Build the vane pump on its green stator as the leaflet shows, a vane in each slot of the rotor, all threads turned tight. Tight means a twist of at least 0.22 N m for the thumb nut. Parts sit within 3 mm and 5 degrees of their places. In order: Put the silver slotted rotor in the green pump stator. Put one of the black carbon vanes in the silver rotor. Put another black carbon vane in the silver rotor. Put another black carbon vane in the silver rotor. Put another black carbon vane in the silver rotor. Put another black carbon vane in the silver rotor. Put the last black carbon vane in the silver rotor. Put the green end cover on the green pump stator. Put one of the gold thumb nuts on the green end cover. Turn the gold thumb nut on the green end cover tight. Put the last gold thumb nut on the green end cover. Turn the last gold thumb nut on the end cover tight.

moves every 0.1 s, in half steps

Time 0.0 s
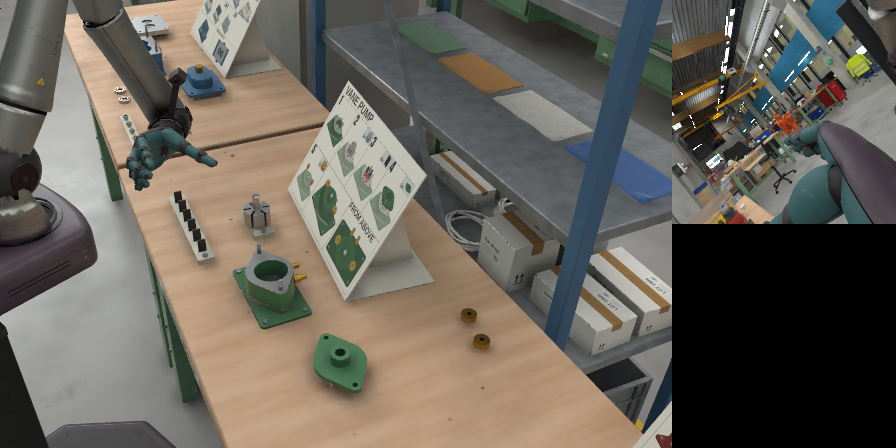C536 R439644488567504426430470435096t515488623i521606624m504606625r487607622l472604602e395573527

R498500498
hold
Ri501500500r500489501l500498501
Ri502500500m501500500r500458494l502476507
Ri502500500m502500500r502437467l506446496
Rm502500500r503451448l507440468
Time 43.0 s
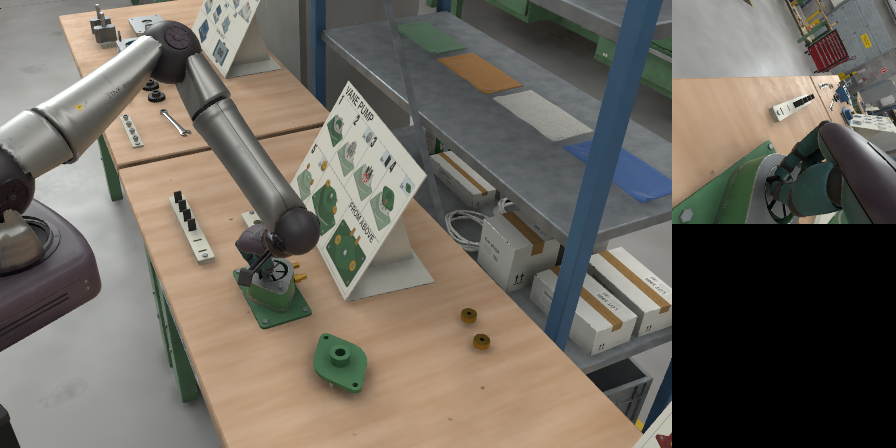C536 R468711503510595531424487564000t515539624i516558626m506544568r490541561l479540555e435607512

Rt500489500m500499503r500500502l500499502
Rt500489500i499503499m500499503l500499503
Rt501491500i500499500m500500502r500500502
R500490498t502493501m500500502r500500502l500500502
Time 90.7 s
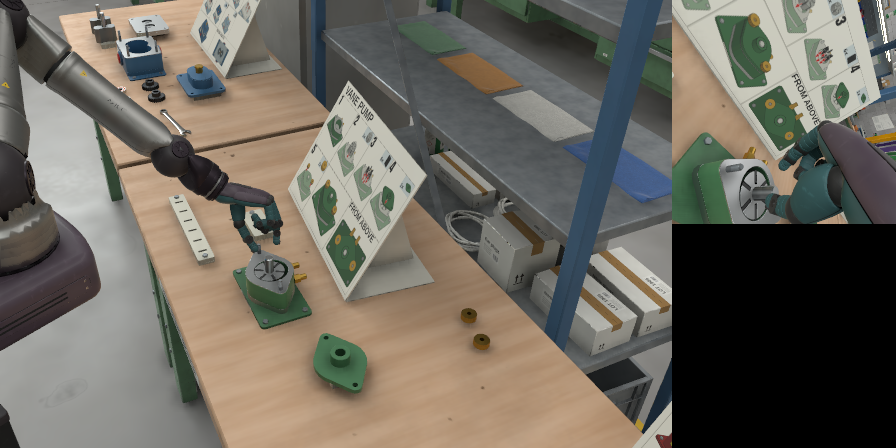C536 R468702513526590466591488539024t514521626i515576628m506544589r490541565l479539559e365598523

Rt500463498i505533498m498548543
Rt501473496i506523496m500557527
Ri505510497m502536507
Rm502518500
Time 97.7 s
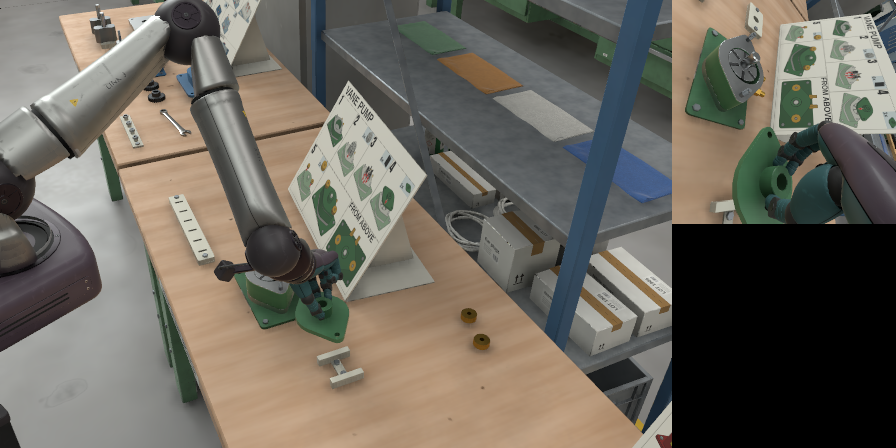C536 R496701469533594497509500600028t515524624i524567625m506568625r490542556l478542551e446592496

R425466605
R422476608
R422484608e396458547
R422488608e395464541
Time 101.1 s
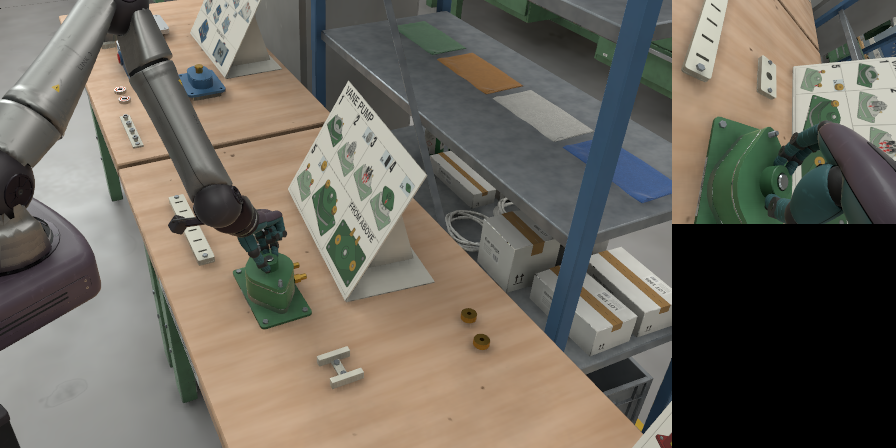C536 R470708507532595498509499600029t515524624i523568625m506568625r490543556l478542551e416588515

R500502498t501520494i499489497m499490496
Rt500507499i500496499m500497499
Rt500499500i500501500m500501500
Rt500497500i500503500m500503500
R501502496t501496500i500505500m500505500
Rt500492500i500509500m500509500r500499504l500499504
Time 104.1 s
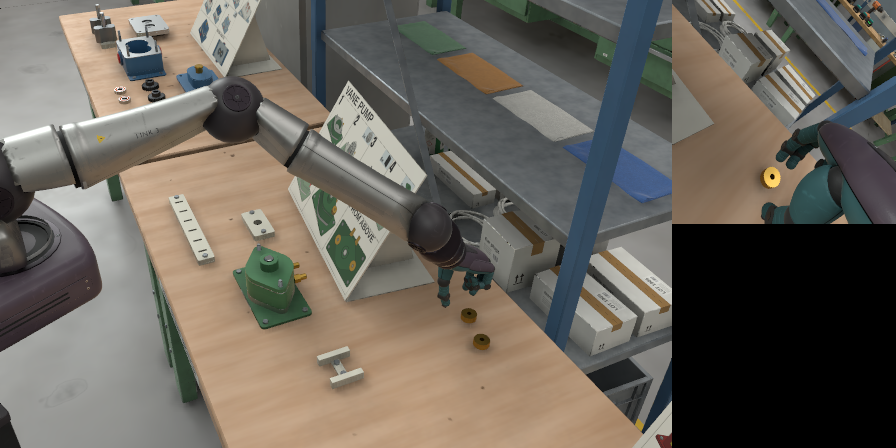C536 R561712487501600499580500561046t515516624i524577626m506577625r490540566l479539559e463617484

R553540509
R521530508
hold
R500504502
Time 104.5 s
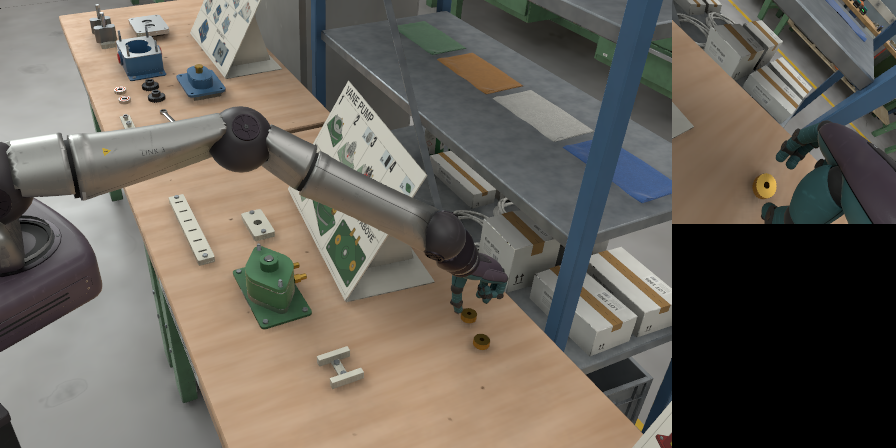C536 R566717489500600500582500557046t515516624i524577625m506577625r490540566l479539559e466627479

hold
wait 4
R496496501
hold
hold
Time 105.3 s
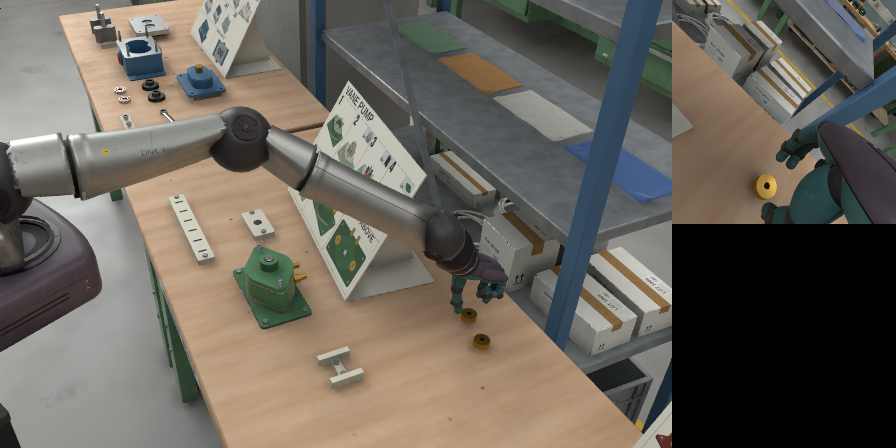C536 R566717489500600500582500557046t515516624i524577625m506577625r490540566l479539559e465627479

hold
R498516500
R498534500500502500500
R498546500
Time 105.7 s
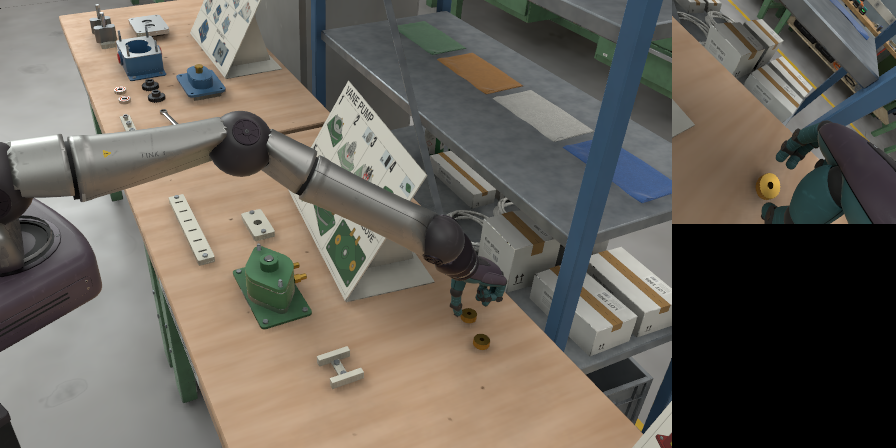C536 R566720489500600500582500557046t515516624i524577625m506577625r490540566l479539559e466629478

R496546499
R498530500500500500500
R496516499
R498504500
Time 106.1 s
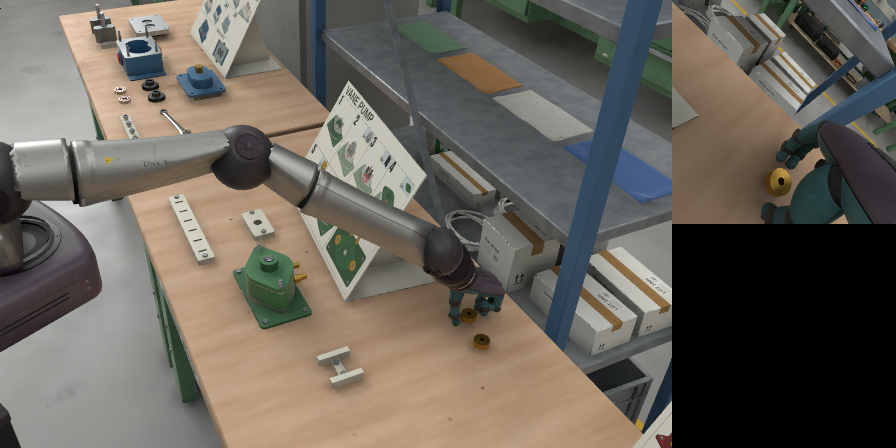C536 R566725489500600500583500556046t515516624i524577625m506577625r490540566l479539559e466634476

hold
hold
hold
Rt500505500i500495500m500495500
hold
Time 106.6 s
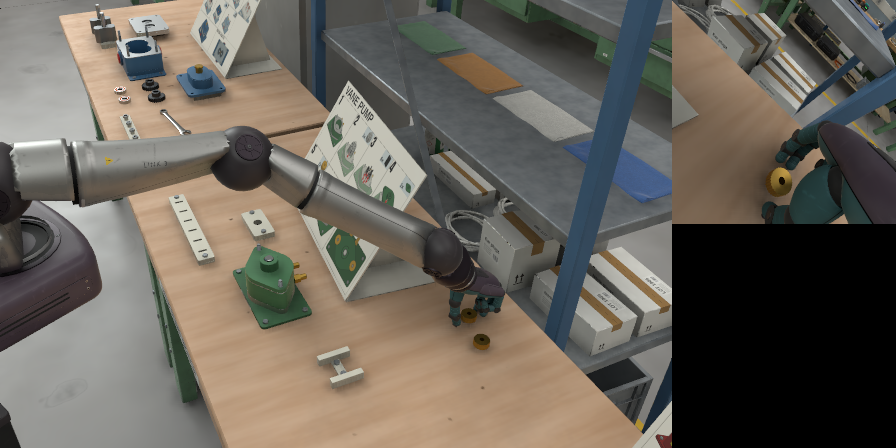C536 R566725489500600500583500557044t515517624i524576626m506576625r490540566l479539559e466634476

Rt500505500i500495500m500495500
Rt500504500i500495500m500495500
Rt499504500i500495500m500495500
Rt499504500i500495500m500495500
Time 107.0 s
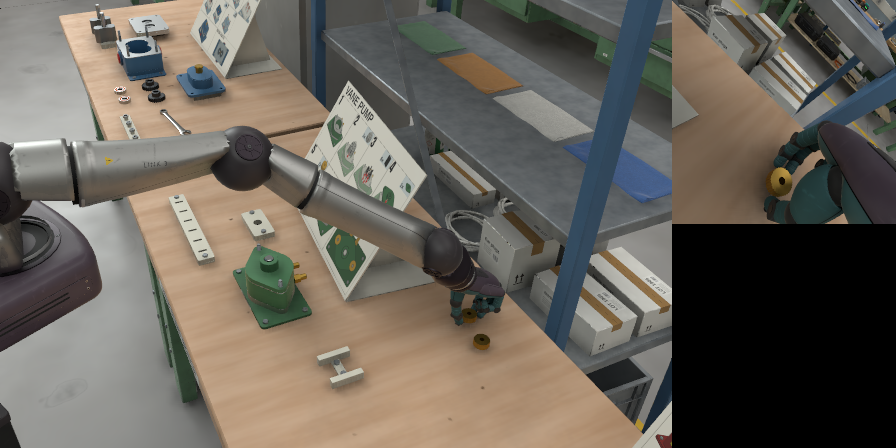C536 R566725489500600500582500557030t515523624i524568626m506568625r490540566l479539559e466634476

Rt500504500i500495500m500495500
Rt500504500i500495500m500495500
Rt500505500m500495500
Rt500504499i500498499m500499499
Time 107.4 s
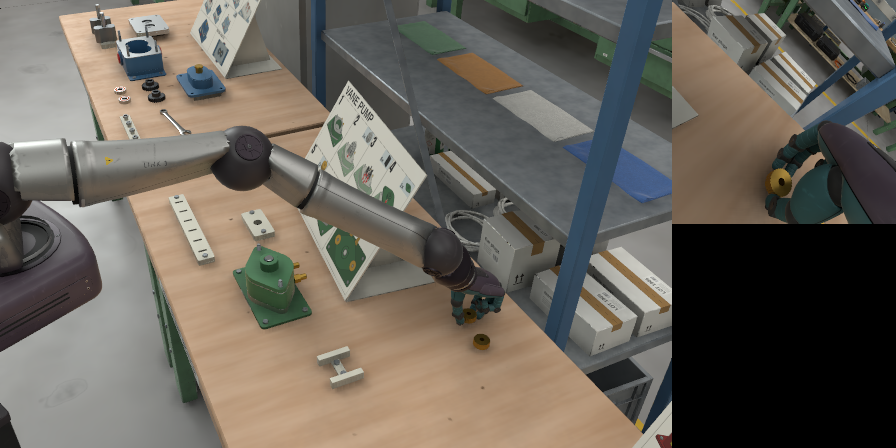C536 R566725489500600500582500557024t515525625i524565626m506564626r490540566l479539559e466634476

Rt501509497i499496498m500497498r500500498l500500499
Rt501514496i499493498m500494497r500500497l500500497
R496488499t501514496r500500497l501500497
R496468499i499492498r500500497
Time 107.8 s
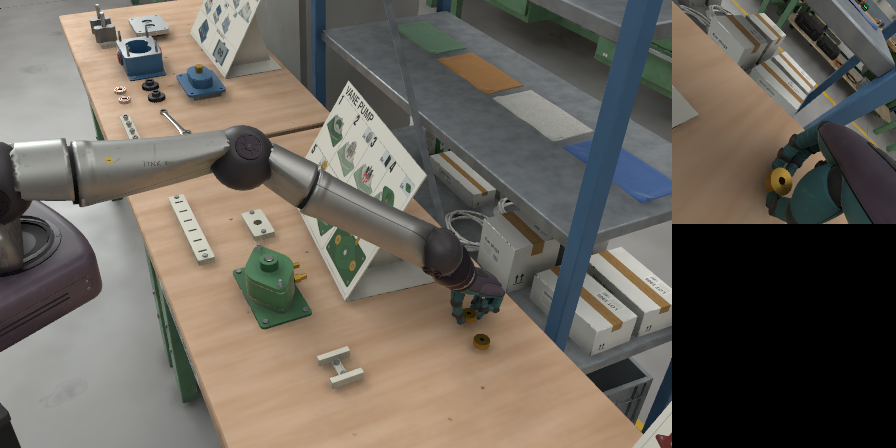C536 R566725489500600500583500556023t515527624i524565626m506564625r490540563l479539556e466634476

R489452496r500500497l501501498
R473442491t501513497m500493498l500500498
R448442485r500500497l500500498
R419444478l500500498
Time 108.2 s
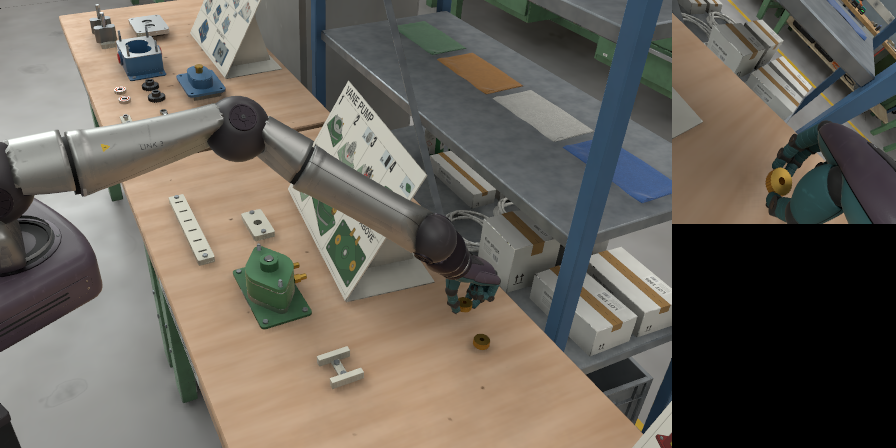C536 R561716487500600500583500556022t515527624i524564625m507564625r490540560l479540554e464624481

R395446472r500501497l500501498
R380446467
R374448468
R371450469r500501499l500501499e444404539
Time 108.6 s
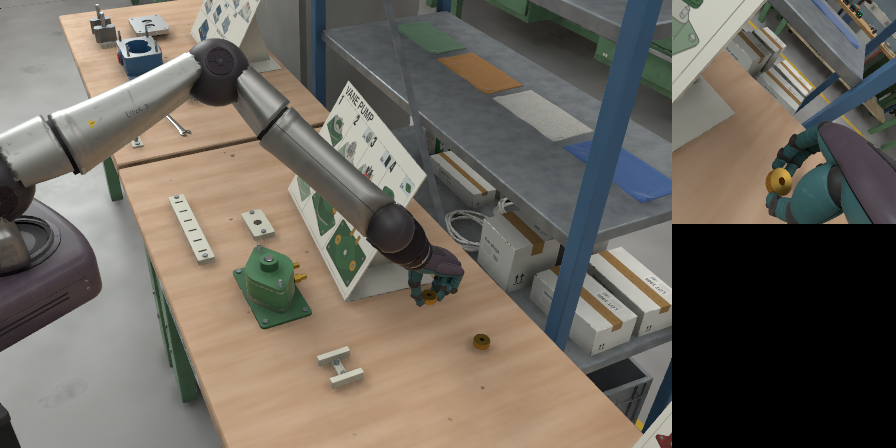C536 R542708482501600500583499556022t515527624i524564625m507564625r490541557l478541552e457605489

R368454477e441414536
R367458485e437422536
R365464495r499501499l500500499
R365470503
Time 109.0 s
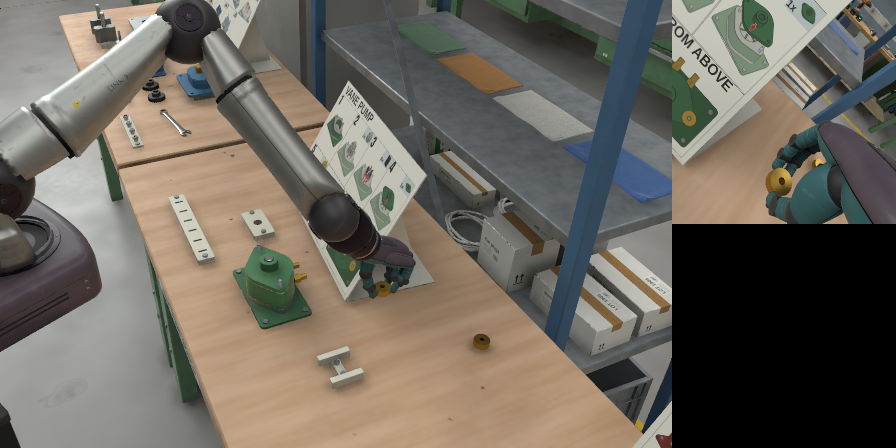C536 R521701480501600500583499556022t515527624i524564625m507564625r490542556l478542551e447591495

R365478515
R366486525e422452537
R366492535e417462542
R367498542e413470544
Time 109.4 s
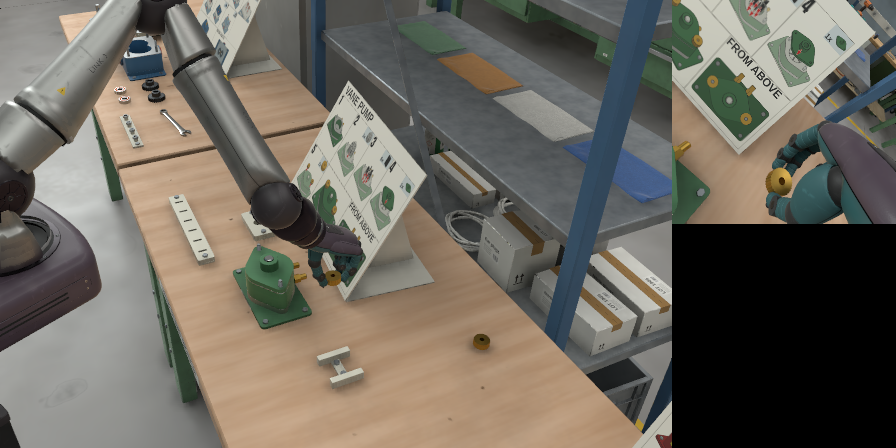C536 R499699485501600500583499557022t515527624i524564625m507564625r489542556l478542551e434582502

R372500545e414476542
R377504543e414480538
R398512535e429494534
R429526522e456516531
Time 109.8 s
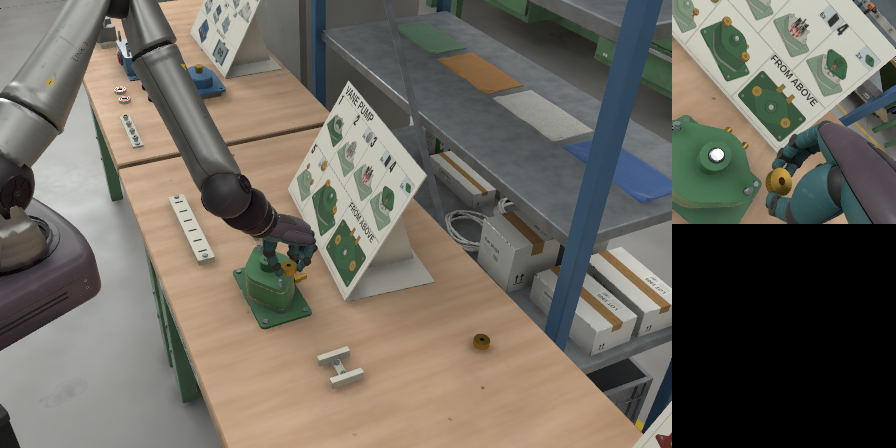C536 R480700492500600500583500556022t515527624i524564625m507564625r489542556l478542551e420579508

R461530512500476500500e500532520
R485522503500432500500e547538500
R496510499500392500500e576540485
R501502496500368502500e583544476
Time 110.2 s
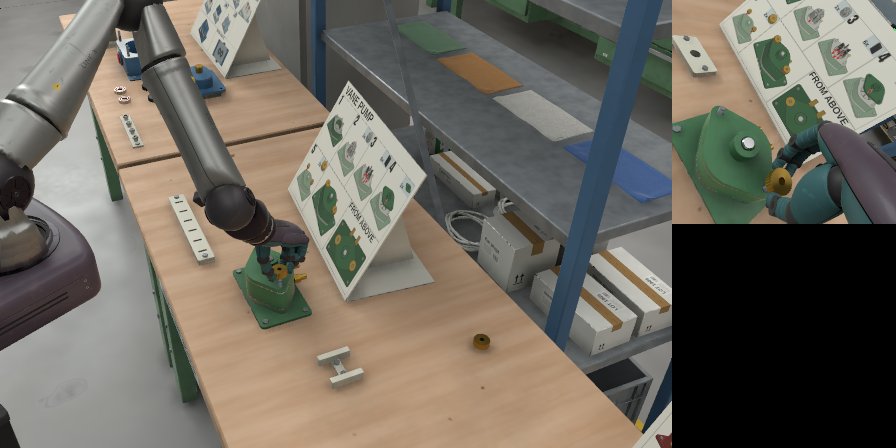C536 R477704494501600499555500584022t515527624i524564625m507564625r489542556l478542551e424584510

R499500494500360502500
R499498494502358502500
R499498494502358502500e552554491
R499498494499356504500
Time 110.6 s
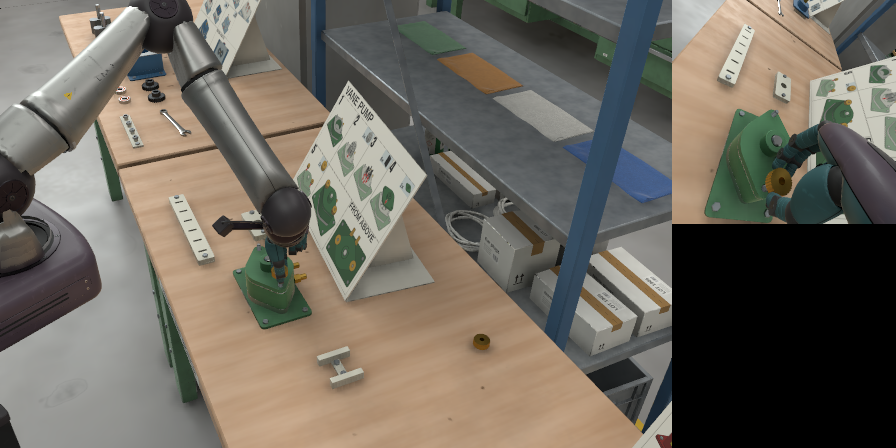C536 R477704494501600500478500598022t515527624i524564625m507564625r489542556l478542551e434592507

R499498494500356502500
R501498494500356502500
R501498494500358502500
R501498496498358502500
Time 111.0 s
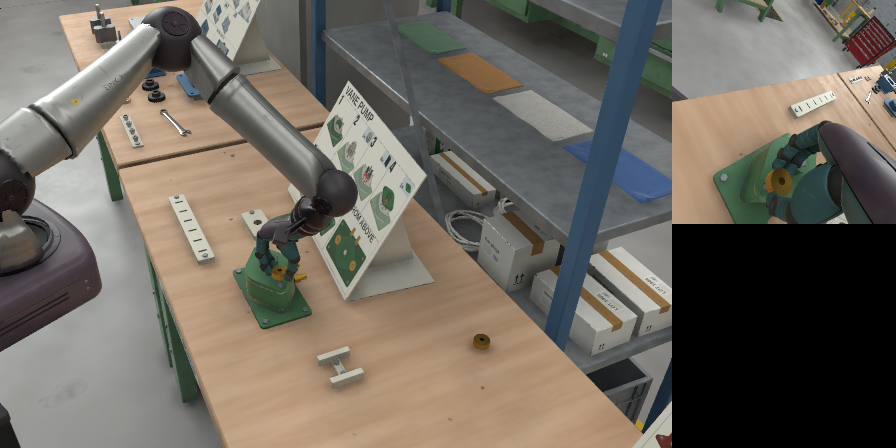C536 R477704494500600500414500551022t515527624i524564625m507564625r489542556l478542551e437600509

R500498498498358502500
R500498498498358500500e450538544
R500496500500358500500
R500498500500356500500
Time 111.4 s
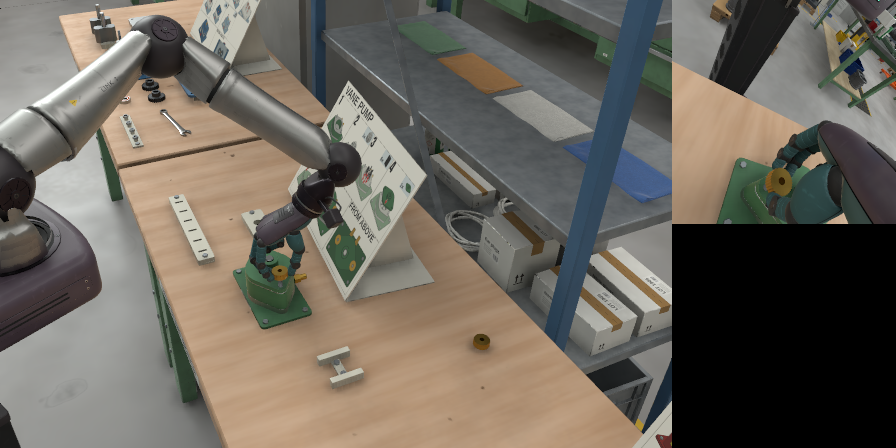C536 R477704494500600501404501473022t515527624i524564625m507564625r489542556l478542551e430606515

R500496500498356500500
R500498500498356500500
R500496500498358500500
R500498500498358500500e371498538
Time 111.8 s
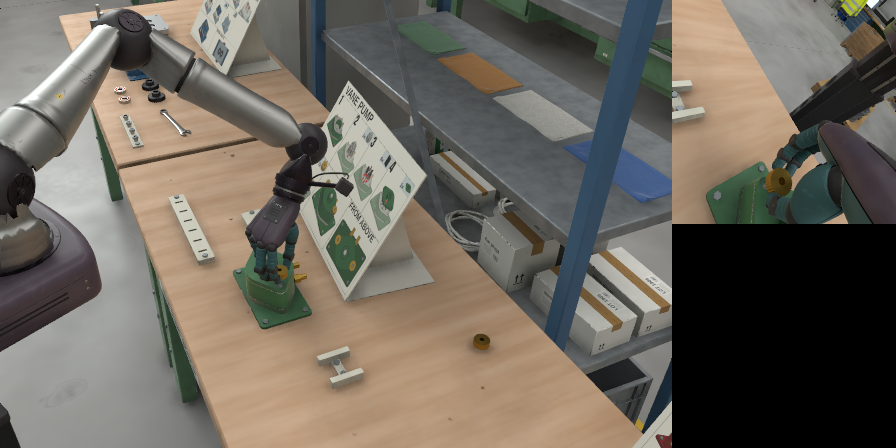C536 R477704494500600501445501416022t515527624i524564625m507564625r489542556l478542551e414606523

R500496500498382500500e383504530
R500496498498424500500
hold
hold
